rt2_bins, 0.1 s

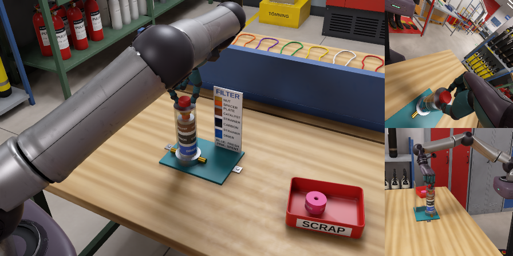R 605 113 207, 1 0 -100, -56 83 -1, 14, tips 14 26 124, 15 66 125, 7 44 73, -10 40 64, -21 39 58. Base. Camera -23 -532 762, 58 57 -59, 68 -73 -5

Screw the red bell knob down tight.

0 128 128 128 127 128 85 254 128 130 128 128 126 128 128 128 127 128 128 127 128 128 128 128 128 128
